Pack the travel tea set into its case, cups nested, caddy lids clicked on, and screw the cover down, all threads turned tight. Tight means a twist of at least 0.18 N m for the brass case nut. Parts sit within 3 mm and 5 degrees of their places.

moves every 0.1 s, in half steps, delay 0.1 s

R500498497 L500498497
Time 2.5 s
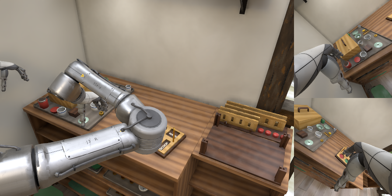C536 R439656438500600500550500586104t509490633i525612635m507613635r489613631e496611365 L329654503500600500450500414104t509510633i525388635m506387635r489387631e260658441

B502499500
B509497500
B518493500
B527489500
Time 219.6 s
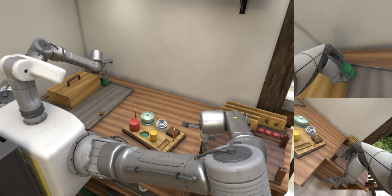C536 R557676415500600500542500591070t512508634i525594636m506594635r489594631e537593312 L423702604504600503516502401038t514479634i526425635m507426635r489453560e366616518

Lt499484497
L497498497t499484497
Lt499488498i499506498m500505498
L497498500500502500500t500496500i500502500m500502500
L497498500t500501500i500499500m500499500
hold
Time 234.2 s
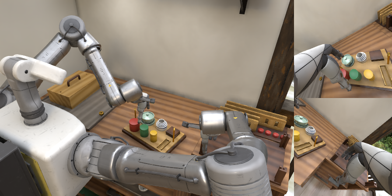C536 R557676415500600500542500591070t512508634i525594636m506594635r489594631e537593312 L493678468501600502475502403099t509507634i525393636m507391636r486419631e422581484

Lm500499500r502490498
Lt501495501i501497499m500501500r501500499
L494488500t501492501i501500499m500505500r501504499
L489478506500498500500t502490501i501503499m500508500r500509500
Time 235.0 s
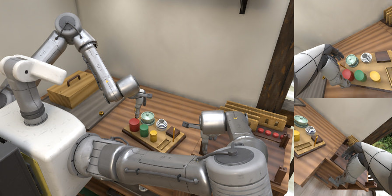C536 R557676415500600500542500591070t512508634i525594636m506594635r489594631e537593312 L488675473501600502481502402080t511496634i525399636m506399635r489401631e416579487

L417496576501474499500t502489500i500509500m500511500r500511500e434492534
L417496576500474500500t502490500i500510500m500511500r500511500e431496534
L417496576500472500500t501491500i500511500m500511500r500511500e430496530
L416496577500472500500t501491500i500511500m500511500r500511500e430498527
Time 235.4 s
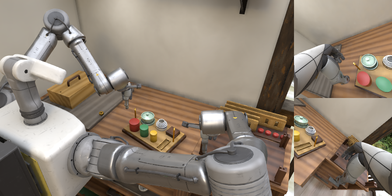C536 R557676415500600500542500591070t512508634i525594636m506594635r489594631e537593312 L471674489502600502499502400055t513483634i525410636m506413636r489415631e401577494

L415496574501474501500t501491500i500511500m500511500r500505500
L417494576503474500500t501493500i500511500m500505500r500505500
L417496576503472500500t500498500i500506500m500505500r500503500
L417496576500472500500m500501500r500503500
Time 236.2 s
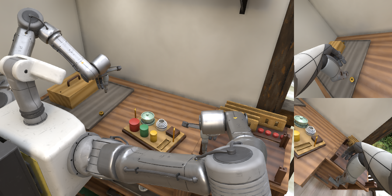C536 R557676415500600500542500591070t512508634i525594636m506594635r489594631e537593312 L437673521502600503538502407025t515470634i525429635m506429635r489428631e369578503

L416496577501472501500t500500501i500499500m500499500e441514504
L417496576503474500500t500502501i500498500m500499500e445512503
L418496574503474500500e449514501
L418496574501474499500e453514500
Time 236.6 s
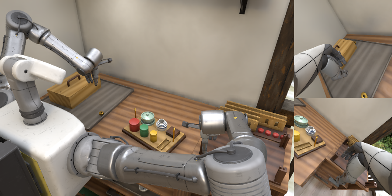C536 R557676415500600500542500591070t512508634i525594636m506594635r489594631e537593312 L420672538501600503555502417023t515468634i524429635m506429635r489428631e355580504

L417496576501472499500e451528505
L417496576503472500500e451536508
L415496574503474500500
L417496576503474500500
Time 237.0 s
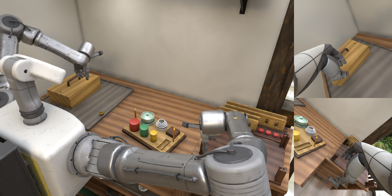C536 R557676415500600500542500591070t512508634i525594636m506594635r489594631e537593312 L403672554501600504571502429025t515470635i525429635m506428635r489428631e344585504

L418496574503472500500
L420498573501474501500
L432508562501478501500e499516507
L447518547503484500500e506514508
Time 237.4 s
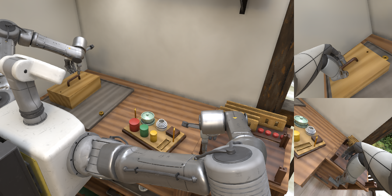C536 R557676415500600500542500591070t512508634i525594636m506594635r489594631e537593312 L386671570501600505583502444025t515470635i525429635m506428635r489428631e338590505

L471526525503490500500
L490526507
L500516500
L500506497
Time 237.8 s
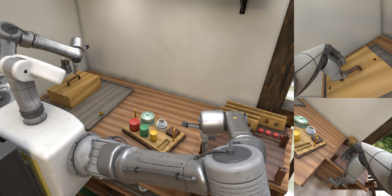C536 R557676415500600500542500591070t512508634i525594636m506594635r489594631e537593312 L379676577500600505587502451025t515470635i525429635m506428635r489428631e338593506

hold
hold
hold
hold
L501498499
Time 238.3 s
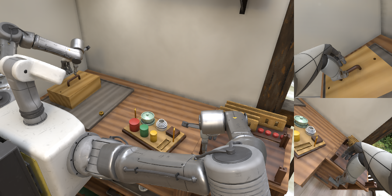C536 R557676415500600500542500591070t512508634i525594636m506594635r489594631e537593312 L379677576500600506587503451025t515470635i525429635m506428635r489428631e339593506

hold
hold
hold
L496508499
L496516499e497520509
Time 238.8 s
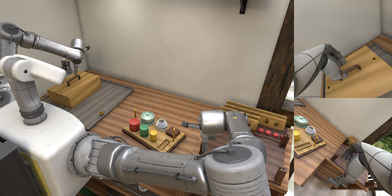C536 R557676415500600500542500591070t512508634i525594636m506594635r489594631e537593312 L379677576500600506587503451025t515470635i525429635m506428635r489428631e339593506

L496528499e495530511
L496536499e497530511
L496540499e506524511
L499538499
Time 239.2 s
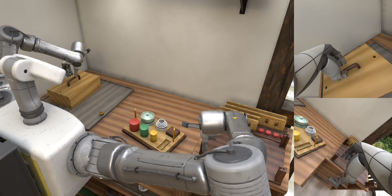C536 R557676415500600500542500591070t512508634i525594636m506594635r489594631e537593312 L379683577500600506587503451025t515470635i525429635m506428635r489428631e338598508

L499532499
L499522499
L499510499
hold
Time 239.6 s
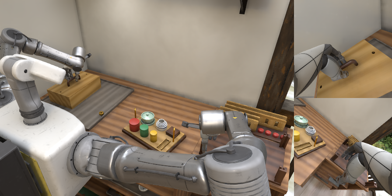C536 R557676415500600500542500591070t512508634i525594636m506594635r489594631e537593312 L379690577500600506587503451025t515470635i525429635m506428635r489428631e339601510

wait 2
Lt501495500i500503500m500503500r500503500
Lt501494500i500505500m500505500r500505500
Lt501494500
Lt501495500i500505500m500505500r500505500
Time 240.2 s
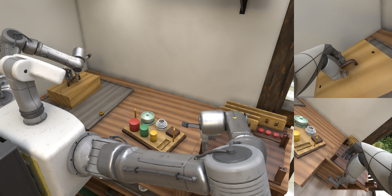C536 R557676415500600500542500591070t512508634i525594636m506594635r489594631e537593312 L379690577500600506587503451019t516466635i525431635m506431635r489430631e339601510

Lt501495500i500505500m500505500r500505500
Lt501495500i500505500m500505500r500505500
Lt501495500i500505500m500505500r500505500
Lt501495500i500505500m500505500r500505500
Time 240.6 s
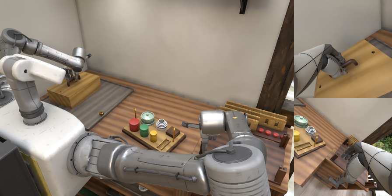C536 R557676415500600500542500591070t512508634i525594636m506594635r489594631e537593312 L379690577500600506587503451007t517460635i525437636m506437635r489436631e339601510

Lt500500499i500505500m500505500r500505500
Li500505500m500505500r500505500
Lt501487496i499506498m500502499r500505500
Lt503472488i497513493m500505496
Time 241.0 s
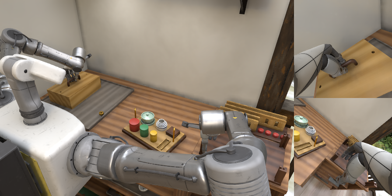C536 R557676415500600500542500591070t512508634i525594636m506594635r489594631e537593312 L379690577500600506587503451000t517459634i525442636m506443635r489442631e339601510

Lt505460479i496520489m500508494
Lt505462479i496521488r500508496
L499490499t504466481i496523488r500510495
L497484497t503468482r500509496
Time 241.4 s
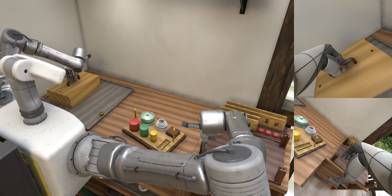C536 R557676415500600500542500591070t512508634i525594636m506594635r489594631e537593312 L379691577500600506587503451000t518452632i524442635m507446633r489444632e339602510

L497472497t503468482r500506497
L500458497t503467482
L500442497t503468482
L500430497t503468482
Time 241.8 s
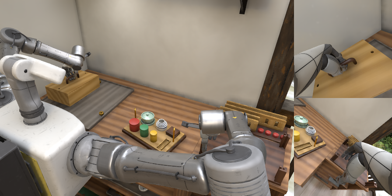C536 R556676415500600500542500591070t512508634i525594636m506594635r489594631e537593312 L378686577500600506587503451000t518451632i525443635m507447632r488448630e338600509

L504418493500502500500t503468482e500466486
L512406487500504500500t503468482e500460483
L528400477500510500500t503468482e501460482
L543404464499518501500t502468482e502462483
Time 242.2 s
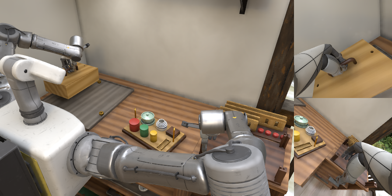C536 R556676415500600500542500591070t512508634i525594636m506594635r489594631e537593312 L380671576501600506587502450000t518451632i525443635m507447632r488448630e335593505

L560424449499524501500t502468482e507464484
L574448437500530500500t502468482e512470490
L580472430500534500500t502468482e518478495
L586486427500536500500t502468482e524482498
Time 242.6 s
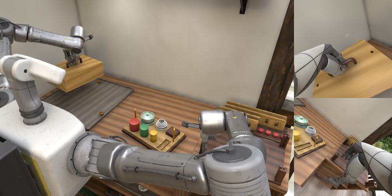C536 R557676415500600500542500591070t512508634i525594636m506594635r489594631e537593312 L392655566501600506577503436000t518451632i526443635m507447632r488448630e336586501

L587496426500536500500t502468482e531486502
L587498426499536501500t502468482e535486503
L586496427497536500500t502468482e540486505
L587496429499536499500t502468483e543486505
